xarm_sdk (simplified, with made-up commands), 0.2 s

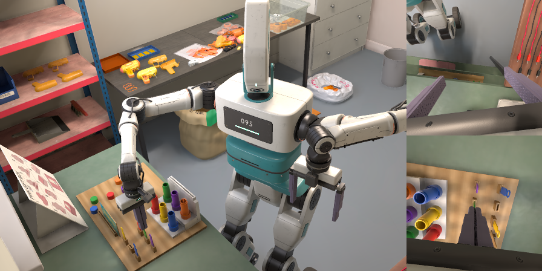R 541 -200 104, 0 0 -100, 96 -28 0, 2. L 289 333 285, 0 0 -100, 0 100 0, 128. Base. Camera 1161 690 1259, -60 -53 -60, -61 79 -9
right.set_servo_cartesian([541.1, -200.4, 104.2, 179.9, -0.1, 73.7])
right.set_gripper_position(11)
left.set_servo_cartesian([288.9, 332.7, 284.6, 180.0, 0.0, -179.9])
left.set_gripper_position(850)
base.move(0.0, 0.0, 0.0)

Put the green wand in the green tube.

right.set_servo_cartesian([541.0, -200.4, 110.0, 180.0, -0.1, 73.7])
right.set_gripper_position(0)
left.set_servo_cartesian([289.2, 332.8, 284.3, 180.0, 0.0, -179.9])
base.move(-0.1, 0.0, 0.0)
